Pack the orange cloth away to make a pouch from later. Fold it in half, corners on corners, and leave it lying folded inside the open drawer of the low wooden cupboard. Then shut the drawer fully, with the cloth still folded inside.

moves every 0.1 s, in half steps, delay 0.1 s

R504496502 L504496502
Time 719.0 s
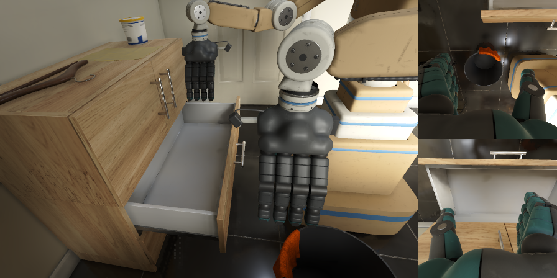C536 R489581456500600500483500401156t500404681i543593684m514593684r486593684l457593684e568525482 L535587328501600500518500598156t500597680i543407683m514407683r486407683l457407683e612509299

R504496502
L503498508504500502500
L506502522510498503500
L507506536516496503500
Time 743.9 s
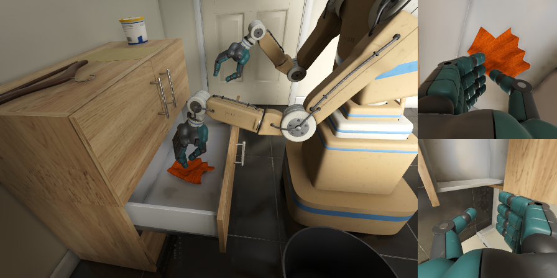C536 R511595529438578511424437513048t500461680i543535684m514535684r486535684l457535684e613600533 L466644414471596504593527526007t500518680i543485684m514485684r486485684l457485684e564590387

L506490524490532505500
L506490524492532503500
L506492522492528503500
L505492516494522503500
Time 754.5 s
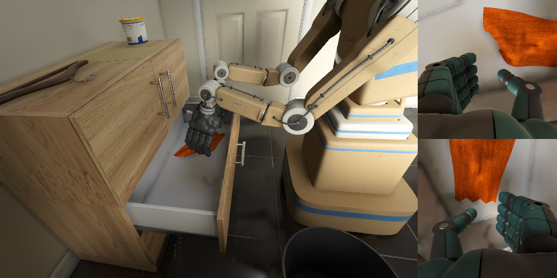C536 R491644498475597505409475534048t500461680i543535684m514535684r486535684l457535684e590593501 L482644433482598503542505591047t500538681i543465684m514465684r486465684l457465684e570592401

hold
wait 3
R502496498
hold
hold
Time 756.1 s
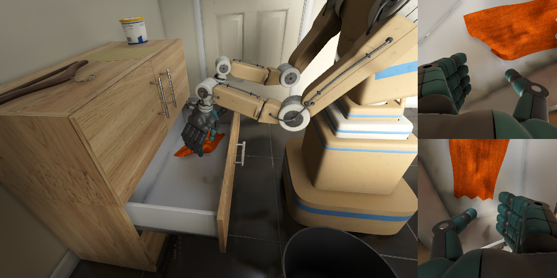C536 R491638500471596505410471534048t500461680i543535684m514535684r486535684l457535684e591594502 L482644437486599505569507573088t500557681i543444684m514444684r486444684l457444684e567590403

R503470506501500506500 L501494514496536500500
R503470508 L499492516496538500500
R505470508502500504500 L499492516496536498500
R503468508503500506500 L501492516496536498500
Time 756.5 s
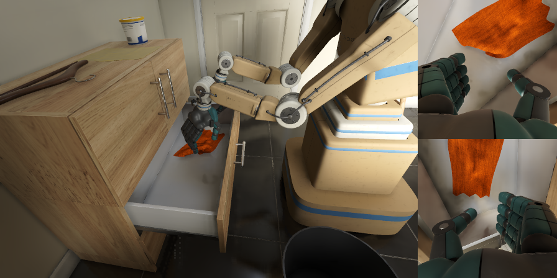C536 R492632501468594505411468534048t500461680i543535684m514535684r486535684l457535684e592595502 L482643441488599506586507550096t500562681i543440684m514440684r486440684l457440684e565588405

R505468508501500506500 L501494514496536498500
R505468508500500504500 L501494514496536498500
R503470508500500504500 L499492516498536498500
R503468508503500506500 L501492516498536498500
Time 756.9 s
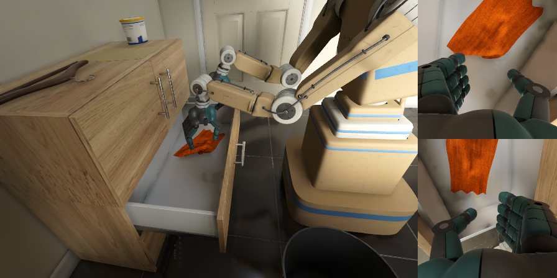C536 R492625503464593506413464533048t500461680i543535684m514535684r486535684l457535684e593595503 L481642445492600506598507520096t500563681i543440684m514440684r486440684l457440684e562585407

R505470508 L501492514496536498500
R505472506500500504500 L499492514496536498500
R503472506500500504500 L499494514496536498500
R502476504500500504500 L501494516496536500500
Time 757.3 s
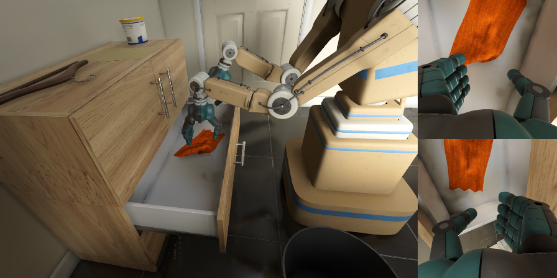C536 R493620505461592507414461533048t500461680i543535684m514535684r486535684l457535684e593595504 L481641448495600505600505495096t500563681i543440684m514440684r486440684l457440684e559581410

R502476504500500504500 L501494516496536500500
R504478504500500504500 L501492516498536498500
R502480504 L501492514498536498500
R502482504500500502500 L501492514496536498500
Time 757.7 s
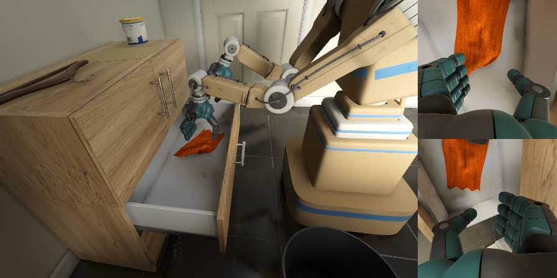C536 R493615506458590507416458533048t500461680i543535684m514535684r486535684l457535684e593595505 L481641452498600503593503463096t500563681i543440684m514440684r486440684l457440684e557577413

R502482504500500504500 L501492514496534498500
R502484504 L501492512496530500500
R502486502 L503494508498524500500
R502486500502500502500 L501494506498518500500
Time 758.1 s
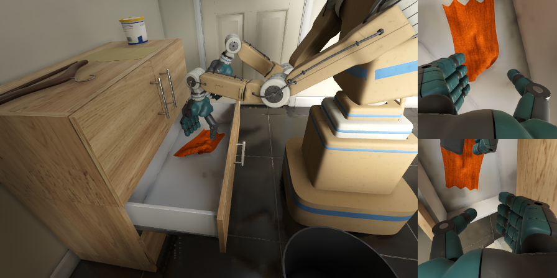C536 R493612507456589507416456533048t500461680i543535684m514535684r486535684l457535684e593595506 L480640454500600501582501442096t500563681i543440684m514440684r486440684l457440684e554574416

L502496504
R502496500500500500500 L504496502500502500500
hold
L502496498
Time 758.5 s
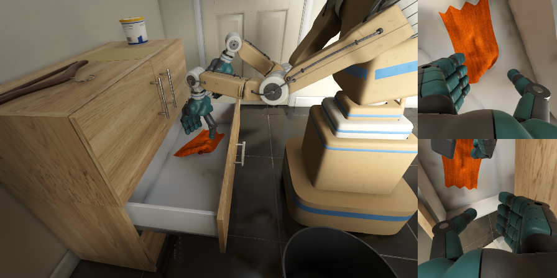C536 R493610507455589508417455532048t500461680i543535684m514535684r486535684l457535684e593595506 L480640456500600500575499434096t500563681i543440684m514440684r486440684l457440684e554572417

R502498498 L502498498
R502510498e494510503 L504510498e490504501
R502530498e494528503 L506528497e492528501
R502546500500500498500e494542505 L506546497500500498500e490544501
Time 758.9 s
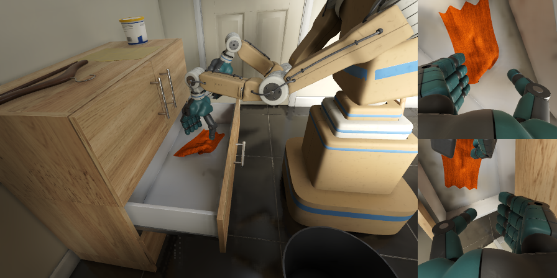C536 R493611507455589508417455532048t500461680i543535684m514535684r486535684l457535684e593596506 L480641456500600500575500434096t500563681i543440684m514440684r486440684l457440684e554573417

R502548500e494548505 L504548500e490548501
R502542500e494548503 L502542500e490548501
R502532498e492544503 L502534498e490548501
R500518498500500502500e484540505 L500518498e490546499
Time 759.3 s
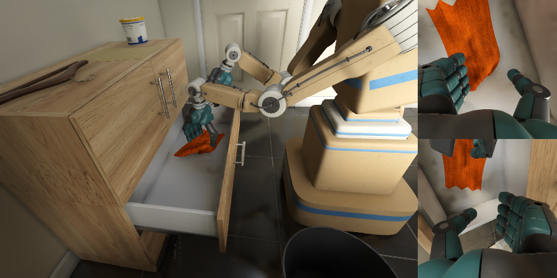C536 R494623507456590507416456533048t500461680i543535684m514535684r486535684l457535684e593607506 L481653456501600500575499434096t500563681i543440684m514440684r486440684l457440684e554586417

R498500500e485524507 L498500500500500502500e490528501
R500492500
hold
hold
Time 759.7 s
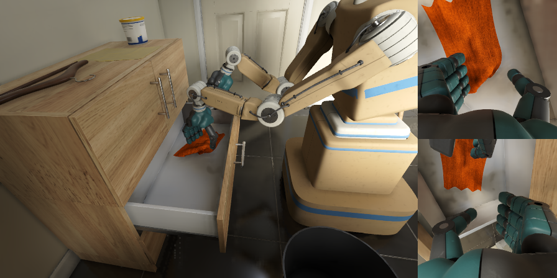C536 R493625508455589508417455533048t500461680i543535684m514535684r486535684l457535684e591613507 L480655456500600500575500434096t500563681i543440684m514440684r486440684l457440684e553594417

hold
L487510509
L474520518
L475518518
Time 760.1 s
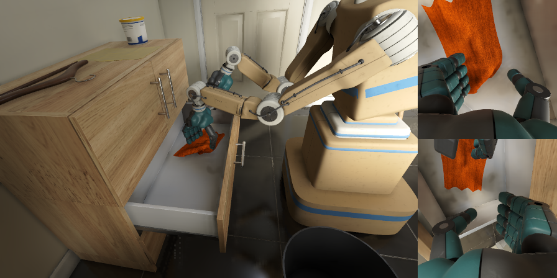C536 R493625507455589508417456533048t500461680i543535684m514535684r486535684l457535684e591613507 L479656457501600500575499434096t500563681i543440684m514440684r486440684l457440684e552591418

L485516511502500502500
L491514507
L496514504
L500514502
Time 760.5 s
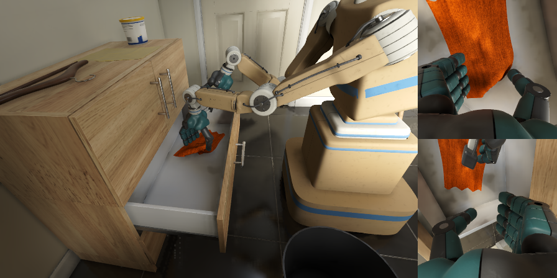C536 R493625507455589508417456533048t500461680i543535684m514535684r486535684l457535684e591613507 L474661460501600500575499434096t500563681i543440684m514440684r486440684l457440684e547583421

L502514500
L504506500
hold
hold
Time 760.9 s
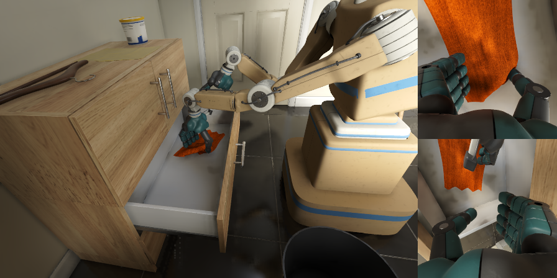C536 R493625507455589507417456533048t500461680i543535684m514535684r486535684l457535684e591613507 L474665461501600500575499434096t500563681i543440684m514440684r486440684l457440684e545581422

hold
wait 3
L506496497
L506500497
L506502497
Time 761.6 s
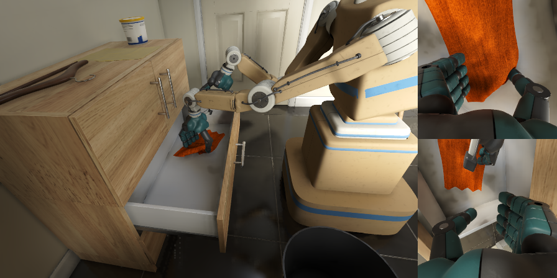C536 R493625507455589507417456533048t500461680i543535684m514535684r486535684l457535684e591613507 L474665461500600500575500434096t500563681i543440684m514440684r486440684l457440684e545581422

L506502495
L508502495
L508502495
hold
